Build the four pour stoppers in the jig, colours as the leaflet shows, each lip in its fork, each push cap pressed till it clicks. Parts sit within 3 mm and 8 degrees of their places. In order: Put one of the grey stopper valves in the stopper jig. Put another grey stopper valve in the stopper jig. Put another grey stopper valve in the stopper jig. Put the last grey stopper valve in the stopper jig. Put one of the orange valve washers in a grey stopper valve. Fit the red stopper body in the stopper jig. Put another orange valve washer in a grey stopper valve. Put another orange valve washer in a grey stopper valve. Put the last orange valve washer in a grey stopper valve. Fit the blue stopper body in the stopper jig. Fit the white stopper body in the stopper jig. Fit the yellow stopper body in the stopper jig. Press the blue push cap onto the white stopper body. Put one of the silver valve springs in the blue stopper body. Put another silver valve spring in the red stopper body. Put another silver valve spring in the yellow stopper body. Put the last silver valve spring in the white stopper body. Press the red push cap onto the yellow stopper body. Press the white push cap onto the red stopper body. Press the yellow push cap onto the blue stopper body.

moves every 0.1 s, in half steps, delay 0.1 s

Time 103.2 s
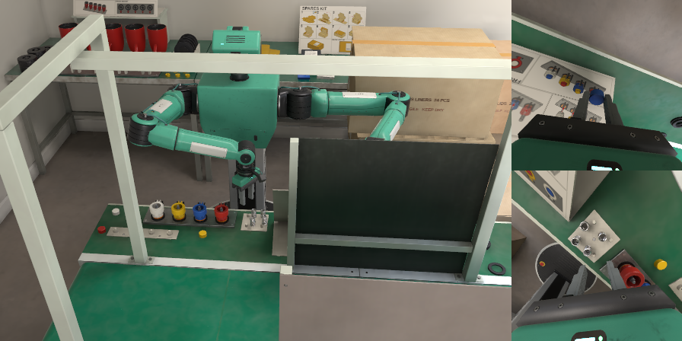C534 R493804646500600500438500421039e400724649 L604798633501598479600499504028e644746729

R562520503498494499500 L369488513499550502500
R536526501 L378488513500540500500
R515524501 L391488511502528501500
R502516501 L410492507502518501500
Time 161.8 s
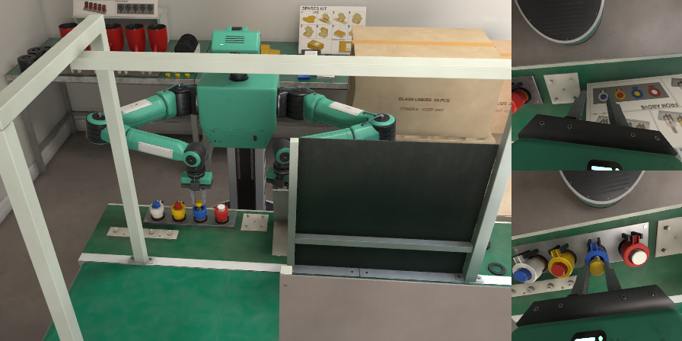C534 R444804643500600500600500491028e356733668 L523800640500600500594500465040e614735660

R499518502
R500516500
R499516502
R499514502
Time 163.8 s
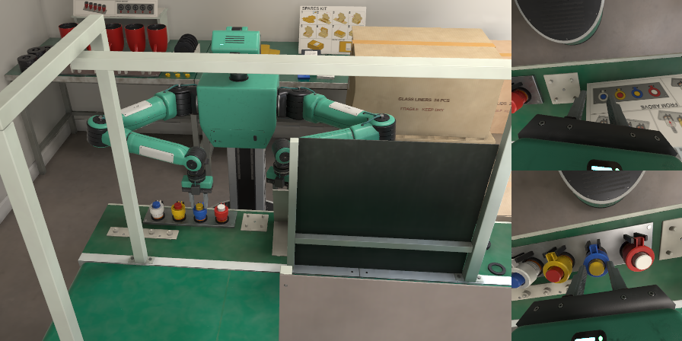C534 R444808643500600500600500491040e357736668 L523800640500600500594500465040e614735660

hold
R499492502
R499484502
R496470507
R493456514498500499540
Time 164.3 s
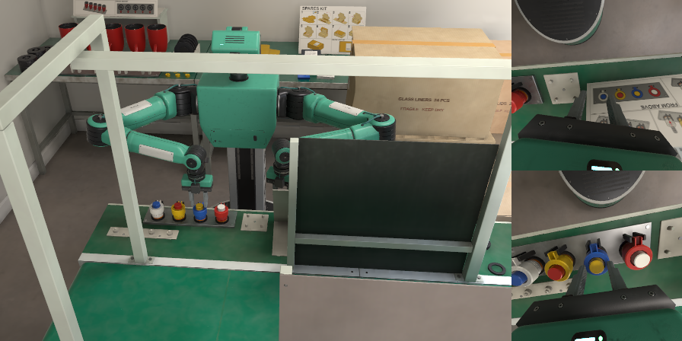C534 R444806643500600500600500491040e356735668 L523800640500600500594500465040e614735660

R491434522
R488416528
R488418528
R490430524e490464520
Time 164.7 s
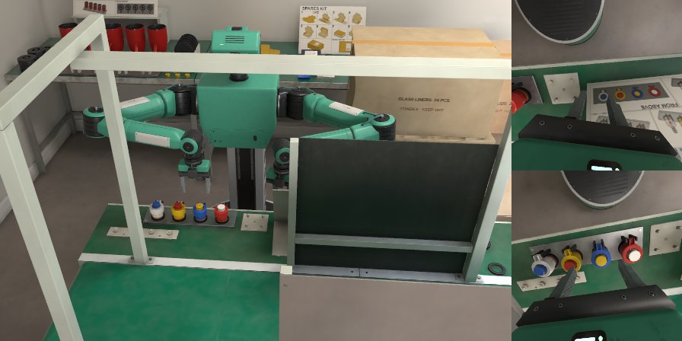C534 R442791648500600499600500491080e353729672 L523800640500600500594500465040e614735660

R493450519e493472514
R494470511e495484509
R497486505
hold
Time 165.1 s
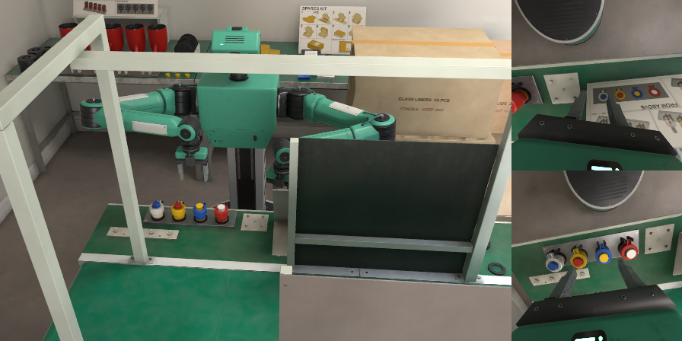C534 R440781651500600499600500491080e351722675 L523800640500600500594500465040e614735660

R501498503
hold
hold
hold
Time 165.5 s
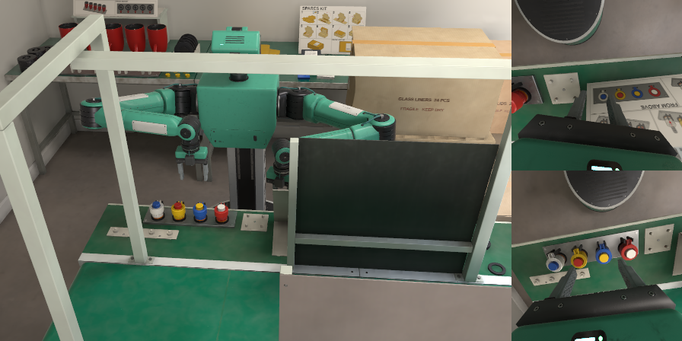C534 R441781651500600499600500491080e351722676 L523800640500600500594500465040e614735660

hold
hold
hold
hold
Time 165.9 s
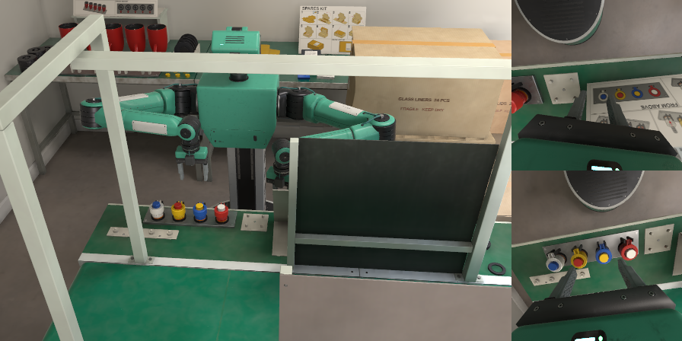C534 R441781651500600499600500491080e351722676 L523800640500600500594500465040e614735660

done
